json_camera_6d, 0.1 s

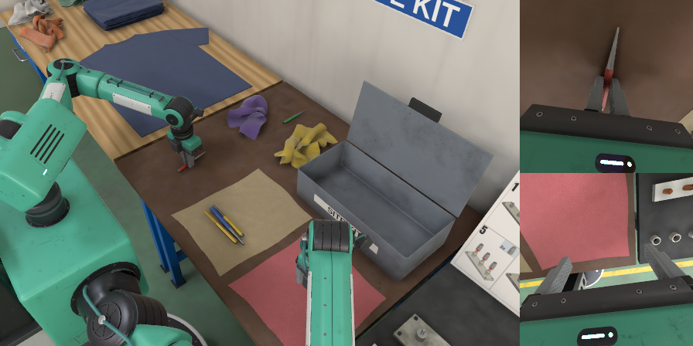R 130 266 935, 2 70 71, 62 55 -55, 110. L -234 -37 1439, 3 69 72, 76 45 -46, 11. Base. Camera 1012, -2 -70 -71
{"right": {"position": [0.130, 0.266, 0.935], "rotation": [0.781, -0.456, 0.427, 0.624, 0.551, -0.554], "gripper": 0.110}, "left": {"position": [-0.234, -0.037, 1.439], "rotation": [0.646, -0.562, 0.516, 0.763, 0.452, -0.463], "gripper": 0.011}, "base": [0.000, 0.000, 0.000]}

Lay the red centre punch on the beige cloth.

{"right": {"position": [0.130, 0.266, 0.935], "rotation": [0.781, -0.456, 0.426, 0.624, 0.551, -0.555], "gripper": 0.110}, "left": {"position": [-0.234, -0.040, 1.434], "rotation": [0.653, -0.558, 0.513, 0.757, 0.457, -0.467], "gripper": 0.006}, "base": [0.000, 0.000, 0.000]}
